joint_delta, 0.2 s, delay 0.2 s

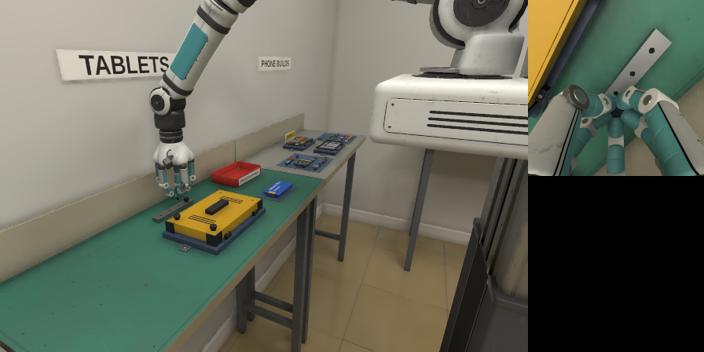R joints -4 66 75 0 39 22, 686 40 53, 0 0 -100, 95 -31 0, 9, tips 0 -12 144, 12 -5 146, 7 11 146, -7 10 145, -11 -4 145. Torso joints 866. Base. Camera 105 640 401, 43 -83 -35, -89 -46 1

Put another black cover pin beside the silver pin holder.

R500506498500496499514t500522484i463514467m479468467r521471469l533512470 B500500500
